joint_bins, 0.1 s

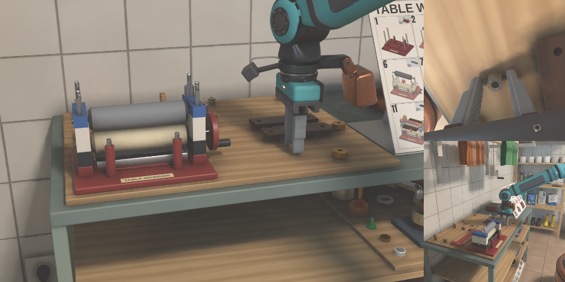R joints -10 11 104 0 64 111, 730 122 790, 0 0 -100, 98 -18 0, 32. Camera -106 592 1149, 88 -32 -35, -35 -94 -1

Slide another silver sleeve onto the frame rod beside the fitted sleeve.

128 128 128 128 128 128 30
